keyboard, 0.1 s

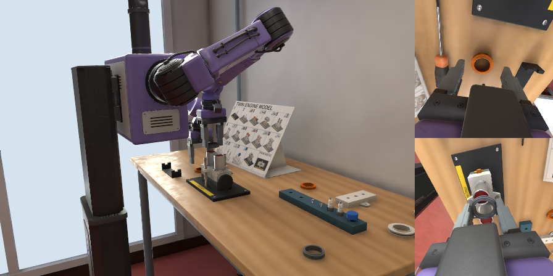R 9 254 1199, 1 100 -1, 91 0 42, 47. L -40 357 1374, 0 100 0, -91 0 -42, 72. Base. Camera 416, -1 19 98, 100 4 0

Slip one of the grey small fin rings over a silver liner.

R> f2 x10
